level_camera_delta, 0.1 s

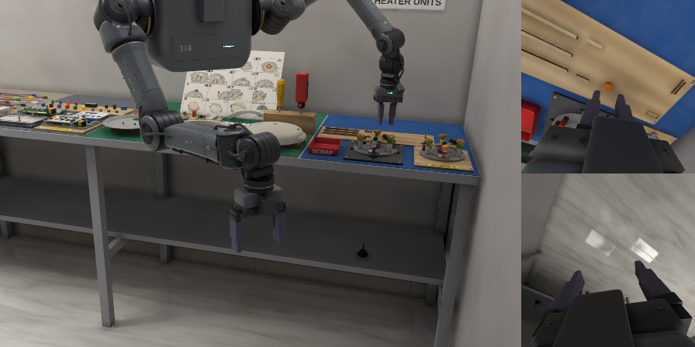R 4 534 1059, 0 100 0, -86 0 -50, 94. L 463 458 1884, 0 100 1, 100 0 0, 30. Base. Camera 531, 1 34 94, 100 -2 0

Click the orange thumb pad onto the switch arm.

R500500500 L500505500500500500500 B500500500
